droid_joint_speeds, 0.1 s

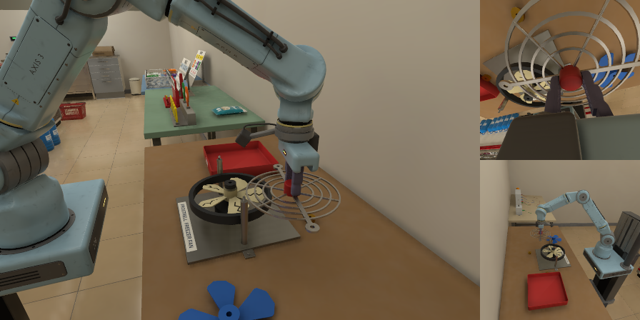R joints 30 38 14 86 -28 67 -20, 592 -204 172, 0 1 -100, -19 -98 -1, 30. Torso joints 522. Base. Camera 356 -621 429, 28 87 -41, 95 -31 -2

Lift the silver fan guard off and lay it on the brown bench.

[0.08, 0.54, -0.15, -0.78, -0.04, 0.30, -0.13, 0.69, -0.001, 0.000, 0.000, 0.00]
